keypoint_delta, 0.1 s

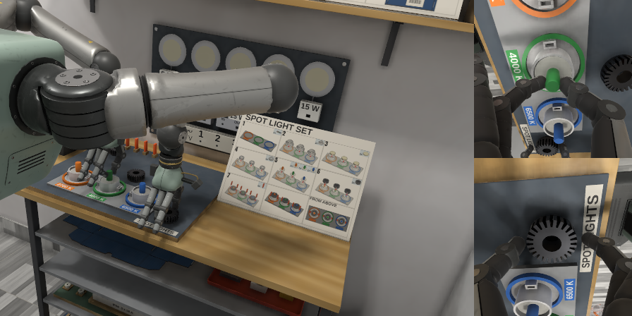R -117 585 872, 1 100 0, -34 0 -94, 66, tips 0 -42 145, 23 103 129, 0 41 146, -23 99 132. L -313 542 988, -1 100 -2, 51 2 86, 12, tips 0 16 145, 23 -84 143, 0 -14 146, -23 -87 141. Base. Camera 626, 5 41 91, 99 -13 0

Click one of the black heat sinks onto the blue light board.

R500501500502499504499499496t500500500i500499501m500501500r500504496 L500505500494499489506500511t500491497i500495496m500513495r500499500 B500500500
